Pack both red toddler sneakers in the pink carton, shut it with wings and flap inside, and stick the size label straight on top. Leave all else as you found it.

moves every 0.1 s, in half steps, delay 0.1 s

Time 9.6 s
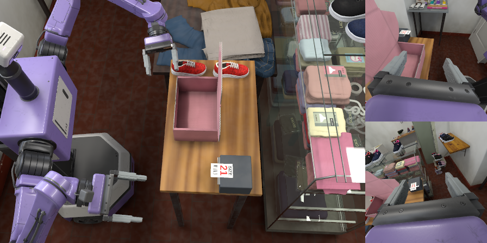C562 R464714306595532498493513401094e367760274 L468749431513539409402519495094e386718517

hold
R500496500 L500496500
R500486500e500486500 L500486500e500486500
R500470500e500470500 L500470500e500470500
R500452500e500454500 L500452500e500454500
R498440500e504444500 L498440500e498446498
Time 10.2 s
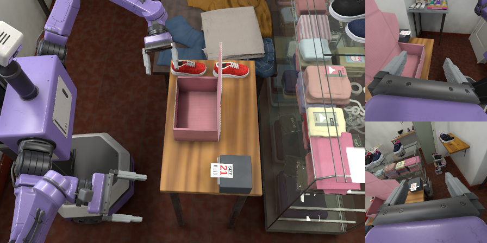C562 R464712306595532498494513401094e368758274 L468747431513539409402519495094e386716517

R498438500e504442502 L500438500e498446498
R500442500e502444500 L500442500e498448498
R500450500e500450500 L500452500e500452500
R502454500e500452500 L500452500e500452500
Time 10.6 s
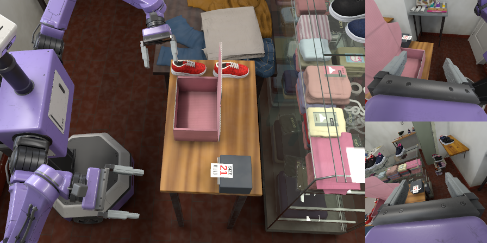C562 R464702306595532498493513401094e368748275 L468736431513539409402519495094e386707517

R500452500e500454500 L500452500e500452500
R500452500e500452500 L500452500e500452500
R498452500e500452500 L500454500e500452500
R500454502e500452500 L500454500e500452502
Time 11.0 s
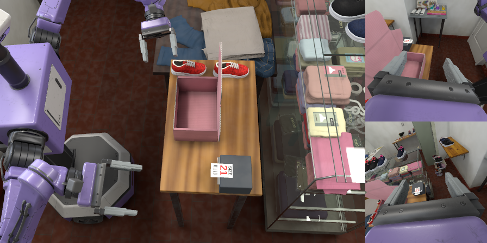C562 R464693306595532498493513401094e368739275 L468728431513539409402519495094e386699517

R500452502e500452500 L500452502e500450502
R500452500e498452500 L500452500e500450502
R498460500e494456498 L500460500e502452502
R498474500e494472498 L500476500e502466502
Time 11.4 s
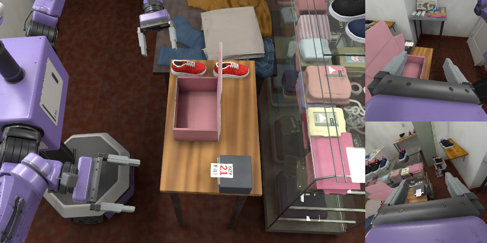C562 R464685306595532498493513401094e368731275 L468719431513539409402519495094e386690517

R500490500
hold
L500498500
hold
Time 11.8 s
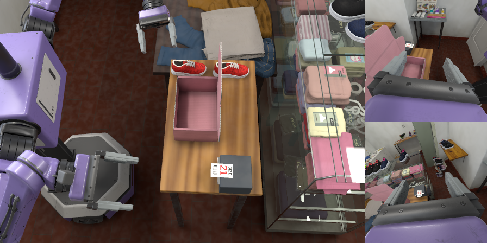C562 R464682306595532498493513401094e367727274 L468717431513539409402519495094e386686517

hold
hold
B503500504
B509500512
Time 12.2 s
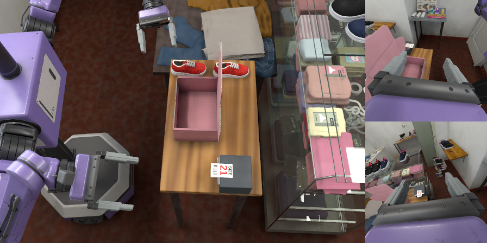C562 R464682306595532498493513401094e367727274 L468716431513539409402519495094e386686517

B513500518
B510500514
hold
hold
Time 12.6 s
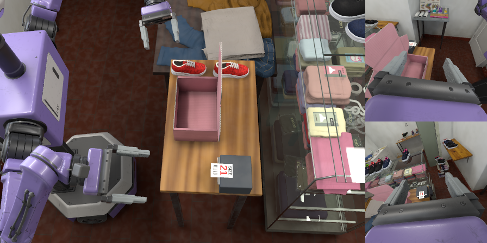C562 R472682311595532501497513401094e376727276 L472717436516539409402519491094e386686519

hold
hold
hold
hold
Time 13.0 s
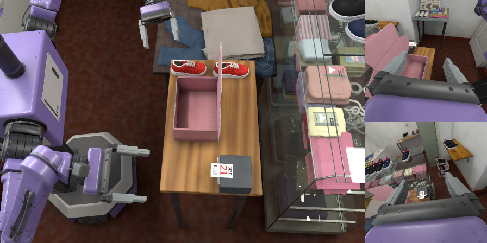C562 R470682311595532501497513401094e376727276 L471716436516539409402520491094e386686519

hold
hold
hold
hold
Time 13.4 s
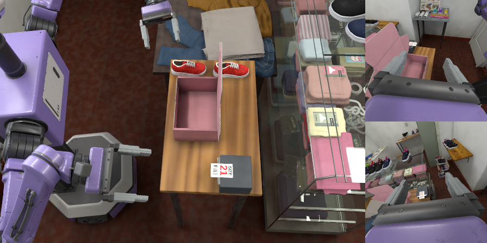C562 R471682311595532501497513401094e376727276 L471716436516539409402519491094e386686519

hold
hold
L500500500
L504500496498496500500
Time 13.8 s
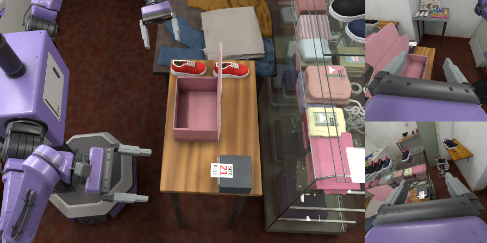C562 R471682311595532501497513401094e376727276 L471716436516539409402519491094e386686519

L512500493494490502500
L520502491490482505500
L528504490486474505500
L535508490484466507500
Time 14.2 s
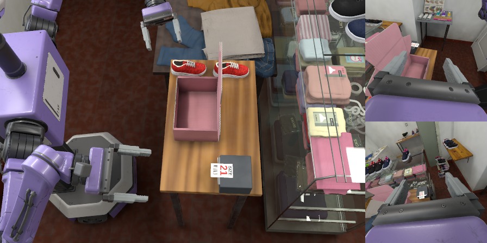C562 R471682311595532501497513401094e376727276 L473717435521536409403517484094e386686519

L542514492484460509500
L546520497485454511500
L548530505485448513500
L547540517485442517500
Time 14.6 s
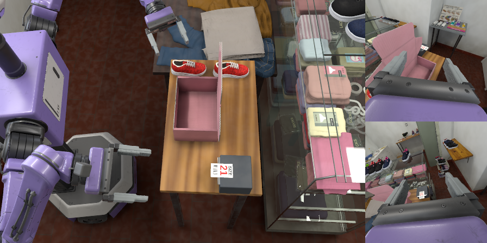C562 R471682311595532501497513401094e376727276 L481719434541529414409509460094e386687520

L544554530489438519500
L534566540493436522500
L523578551499434524500
L509586560502434528500
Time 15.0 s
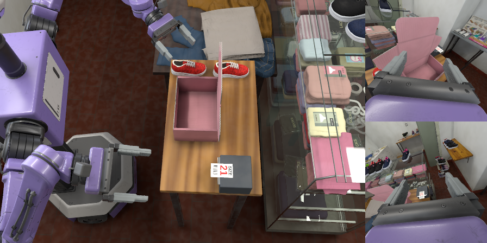C562 R471682311595532501497513401094e376727276 L488731440569532435433495426094e385690523

L496594566506434530500e497512510
L480596571510438532500e497512510
L464598572514442533500e499512510
L452592571516448533500e496508508
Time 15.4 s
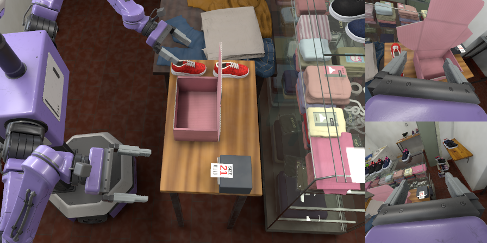C562 R471682311595532501497513401094e376727276 L487745450581545462463489408094e385692525

L444586565516452531500e498506506
L439576561516458529500e498506504
L441564553516464527500e500504504
L446550545513472523500e498502502
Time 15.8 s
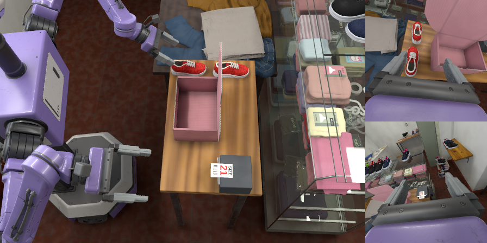C562 R471682311595532501497513401094e376727276 L477760462578562489491494401094e384693526

L456536533511478517500e500502500
L469524522507486512500
L485512511504492508500
hold
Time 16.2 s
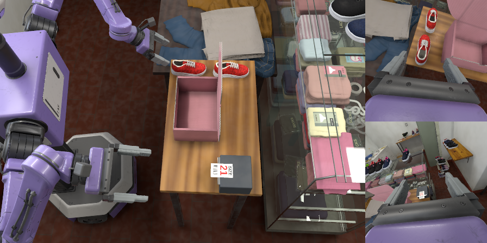C562 R471682311595532501497513401094e376727276 L470766467571570502504499400094e383694527

hold
L500500500
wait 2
R517526523496486504500 L502504502
R537552548491474511486 L506510502500502500496
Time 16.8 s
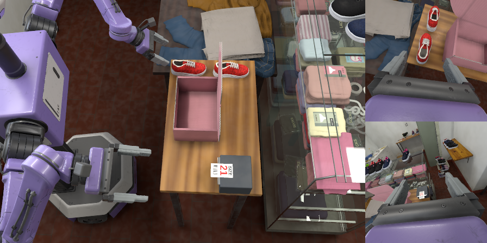C562 R471682311595532501497513401094e376727276 L469766467570571503505500400094e384694526

R552572567487464515500 L510514503
R554576571487460515475 L512516503500504500494
R552576571489460515500 L512516505
R550574569489460515493 L510514505500504498500
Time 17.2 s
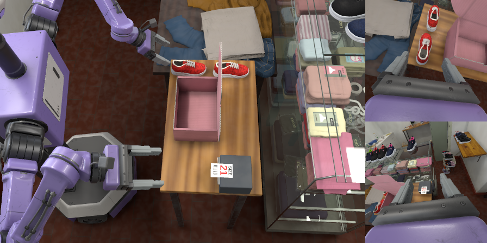C562 R478692320591539515514507401069e378727276 L471768468570571503504500400086e385695526

R550574569487460515500 L508512504
R550574567487460515500 L508514504500504500500
R550576569487460515500 L510516503
R550576567489460515500 L512514505500504500497
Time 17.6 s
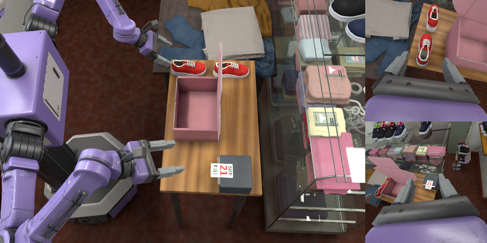C562 R487705332581549533537502407062e382723277 L472771468571570501502500400086e386696527

R548576567489460513500 L510514503
R548574565489460513500 L508514504500504500500
R548574567487460513500 L508514504
R548574565487460515500 L510514503500504500500
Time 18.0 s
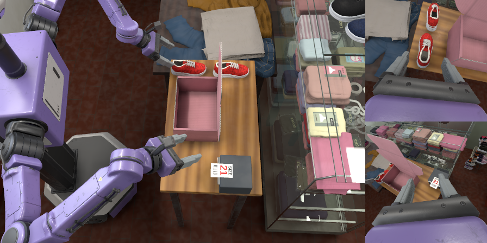C562 R496718344566558547558499419062e391717281 L474773469571571500500500400083e387698527

R548574565487462515500 L512514505
R544570562489464515500 L510514503500504500500
R530548542492474508500 L506508502
R513524521 L502504502
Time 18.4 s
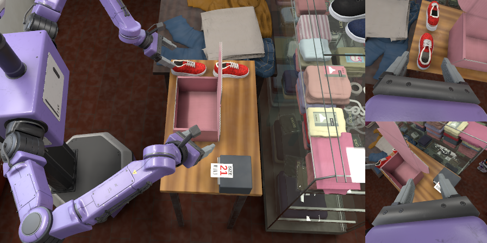C562 R504731356548568555576500434062e404712288 L476776470571571499498500400083e388699527

hold
hold
hold
R502500500 L528528498500496500500
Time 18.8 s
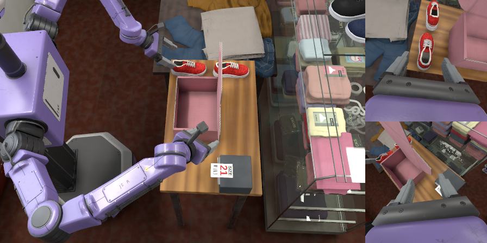C562 R506734358544569557579500439062e408712291 L477776470571571498497500400083e388699527

L554554497500494500500
L570572494
L566568494
L554556497500498498500
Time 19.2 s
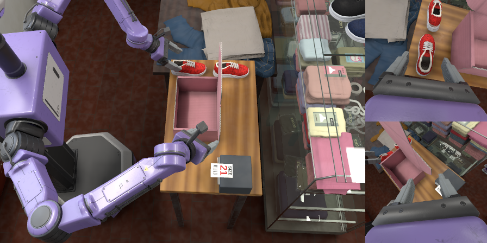C562 R506734358544569557579500439062e408712291 L484783470571571500499500400083e396702523

L542544500
L528528500
L518518501498500500460
L508508500498500500460
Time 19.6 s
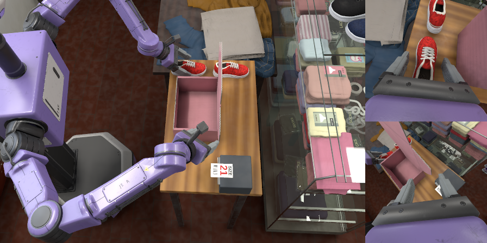C562 R506734358544569557579500439062e408712291 L492792469571570501500500400083e404708519

L504504500500500500460
L500502500500500500490
L500502500500500500490
L500502500500500500490
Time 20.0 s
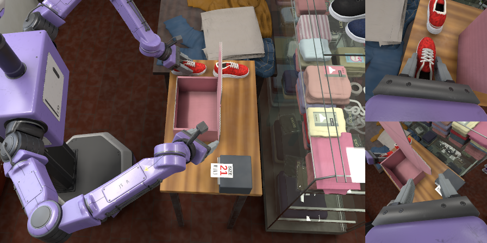C562 R506734358544569557579500439062e408712291 L493793469571570500500500400044e405708519

L500502500500500500490
L500502500500500500490
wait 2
L500466500502504500500
L502430496502512500500
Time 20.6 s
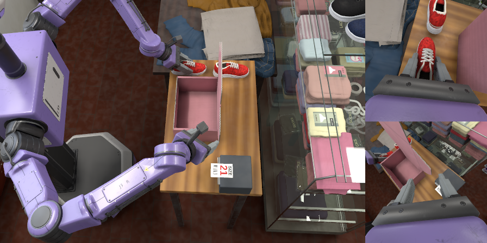C562 R506734358544569557579500439062e408712291 L493793469571570500500500400042e404708519

L505404488504524498500
L507408478504536498500
L510420465506544496500
L516426459506546496500
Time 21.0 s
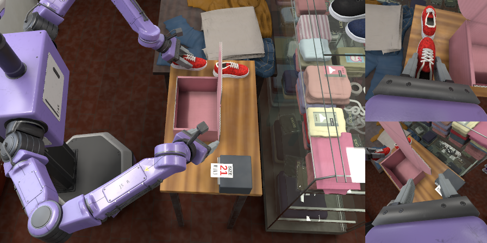C562 R506734358544569557579500439062e408712291 L494780468571570493488502401042e399701520

L515436449506546496500
L515440443506546498500
L512450435506548498500
L514456433506548496500
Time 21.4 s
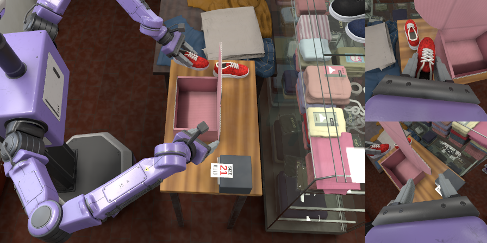C562 R506734358544569557579500439062e408712291 L496767458567569474459506409042e398694517

L512470429506548496500
L512476429506548496500
L510484427506548496500
L508486427506548496500
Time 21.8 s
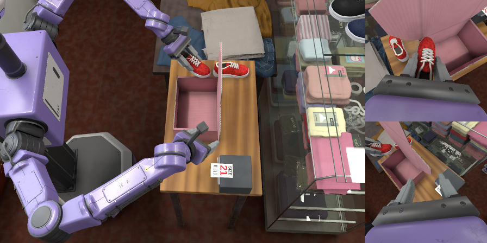C562 R506734358544569557579500439062e408712291 L498762447560569460437510423042e401697516

L506492428506546496500
L506496428506546496500
L506500430506548496500
L506502432506548496500
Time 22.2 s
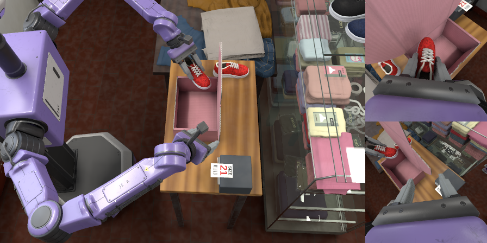C562 R506734358544569557579500439062e408712291 L500760435549570447419514444042e408705514

L506504432506548496500
L504506434506546496500
L504508434506546496500
L502510436506546496500
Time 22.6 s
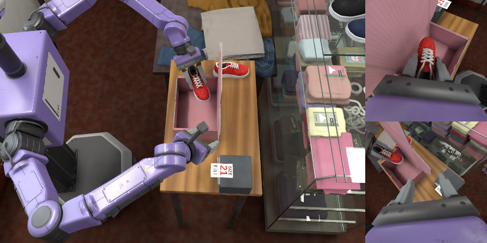C562 R506734358544569557579500439062e408712291 L501761423533571438406517470042e416712506

L503510438506548496500
L503510444506544496500
L502506460504530496500
hold
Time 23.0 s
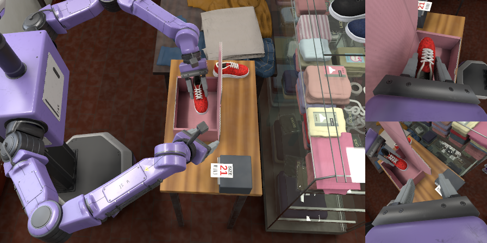C562 R506734358544569557579500439062e408712291 L502763412516573433402520498042e423718494

hold
hold
L500498502500500500500
hold
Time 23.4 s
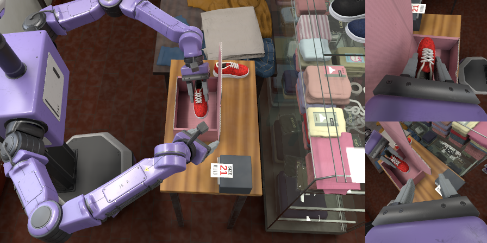C562 R506734358544569557579500439062e408712291 L502763409513573433402521504042e424719491

hold
L508542500
L518586501
L524620501
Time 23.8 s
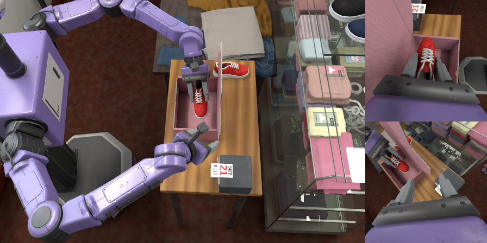C562 R506734358544569557579500439062e408712291 L502764409513573433402521504042e424719490

L528618500500500500500
L522598499
L514572501
L508542502
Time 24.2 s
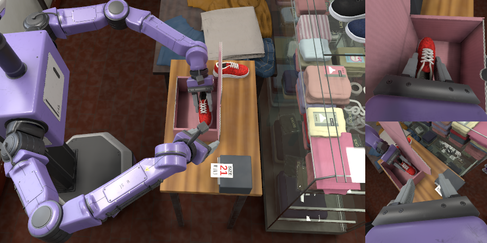C562 R506735358544569557579500439062e408712291 L507784409512573433402520504042e426731485

L504524502500500500514
hold
L500506500
hold
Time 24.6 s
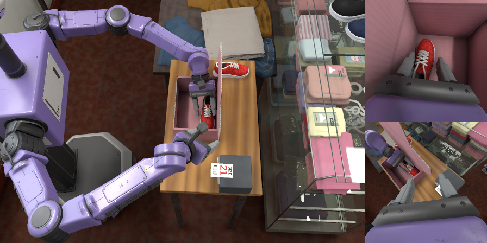C562 R506734358544569557579500439062e408712291 L508790409512573433402521504056e427735482

hold
L500500500
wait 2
L492462500e499470516
L484426501
L478400509500492500500
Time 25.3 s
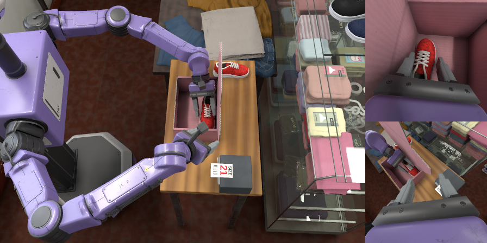C562 R506735358544569557579500439062e408712291 L508790409512573433402520504056e427734482

L475408519498484502504
L478428535496470502500
L483446551494462504508
L485460563492456504500
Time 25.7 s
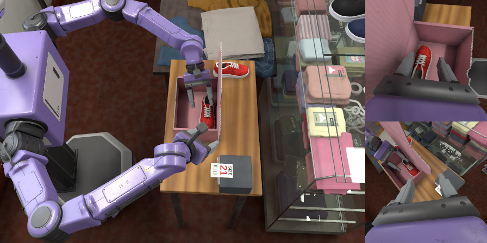C562 R506734358544569557579500439062e408712291 L503773413520573434402520493068e422721497

L488466571492454506508
L490472573492454506500
L494476576494454506507
L500482580494454504500e457456547
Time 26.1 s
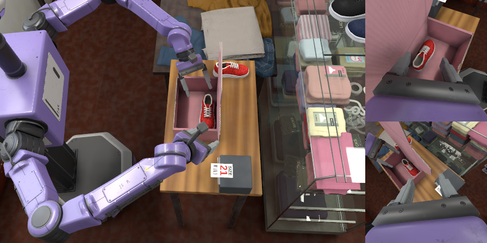C562 R506734358544569557579500439062e408712291 L502767423534571438407517469076e416716507

L507488584492454504500e460458538
L513494585492454506500e464464530
L519500585492454506500
L529508583494454506500
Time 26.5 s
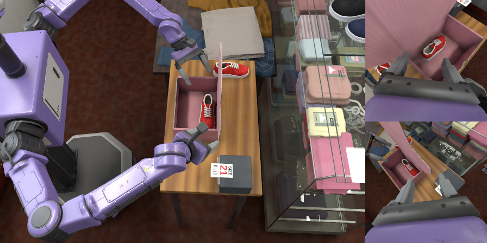C562 R506734358544569557579500439062e408712291 L502765438548569446419512443083e409709514

L535514580494452504500
L542520578494452504500
L546526576494452504500
L552532569494454506500
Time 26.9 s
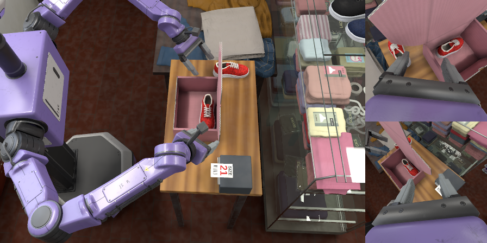C562 R506734358544569557579500439062e408712291 L508767452559569459438507422083e406704515

L556536567494454504500
L560538563494454504500
L557538559494456504500
L540526540496468502500
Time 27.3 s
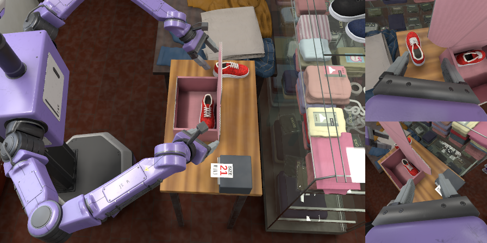C562 R506734358544569557579500439062e408712291 L517773464566570474461502408083e409703510

L519514521
hold
hold
hold
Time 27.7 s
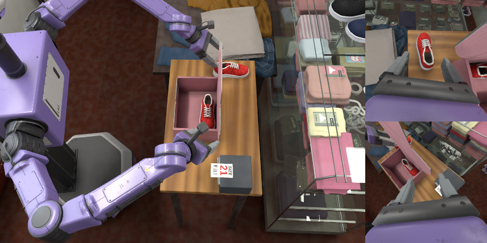C562 R506735358544569557579500439062e408712291 L522776469569570482474500403083e412704506

L530526494488496505500
L558552491478494507500
L573572488476492507500
L567570488482494503500
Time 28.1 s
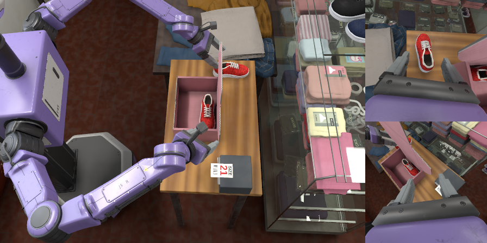C562 R506734358544569557579500439062e408712291 L528781468567571478477492403083e418715504

L555556485490498501500
L541542486
L527528488
L518518493500500500460
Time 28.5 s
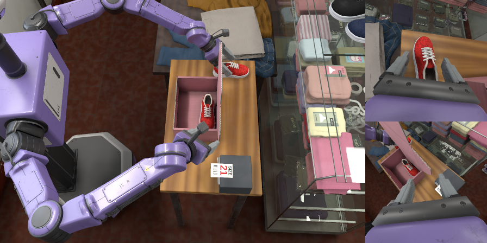C562 R506734358544569557579500439062e408712291 L537790466567570475478486403083e422726498

L508510498500500498460
L504504500500500498460
hold
hold
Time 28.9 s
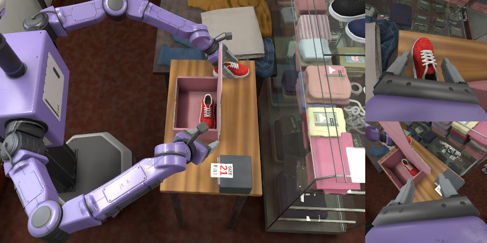C562 R506734358544569557579500439062e408712291 L539793465567570475478486403083e423730496

hold
L500500500500500500460
L500510498500500502490
L502510498500500502490
